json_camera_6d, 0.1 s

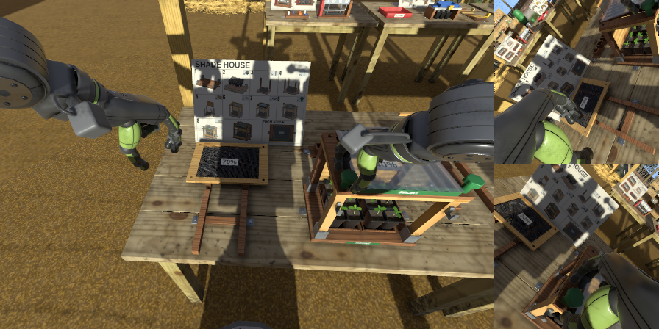R 196 21 435, 0 69 72, -10 -72 69, 42, tips 15 18 124, 24 75 125, 7 75 125, -10 40 66, -21 39 60. L -161 -19 409, -3 66 75, -62 58 -53, 44, tips 16 -17 124, 24 -76 125, 6 -76 125, -10 -40 66, -21 -39 60. Base. Head 2 48. Camera 608, 0 -67 -74
{"right": {"position": [0.196, 0.021, 0.435], "rotation": [-0.995, 0.071, -0.064, -0.096, -0.718, 0.689], "gripper": 0.042, "thumb": [0.015, 0.018, 0.124], "index": [0.024, 0.075, 0.125], "middle": [0.007, 0.075, 0.125], "ring": [-0.010, 0.040, 0.066], "little": [-0.021, 0.039, 0.060]}, "left": {"position": [-0.161, -0.019, 0.409], "rotation": [0.788, 0.480, -0.387, -0.615, 0.581, -0.532], "gripper": 0.044, "thumb": [0.016, -0.017, 0.124], "index": [0.024, -0.076, 0.125], "middle": [0.006, -0.076, 0.125], "ring": [-0.010, -0.040, 0.066], "little": [-0.021, -0.039, 0.060]}, "base": [0.000, 0.000, 0.000], "head": [0.041, 0.833]}

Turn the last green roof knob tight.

{"right": {"position": [0.196, 0.021, 0.435], "rotation": [-0.895, 0.324, -0.307, -0.446, -0.645, 0.621], "gripper": 0.042, "thumb": [0.016, 0.018, 0.124], "index": [0.024, 0.075, 0.125], "middle": [0.007, 0.075, 0.125], "ring": [-0.010, 0.040, 0.066], "little": [-0.021, 0.039, 0.060]}, "left": {"position": [-0.161, -0.019, 0.409], "rotation": [0.788, 0.480, -0.386, -0.615, 0.581, -0.533], "gripper": 0.044, "thumb": [0.015, -0.017, 0.124], "index": [0.024, -0.076, 0.125], "middle": [0.006, -0.076, 0.125], "ring": [-0.010, -0.040, 0.065], "little": [-0.021, -0.039, 0.060]}, "base": [0.000, 0.000, 0.000], "head": [0.041, 0.833]}
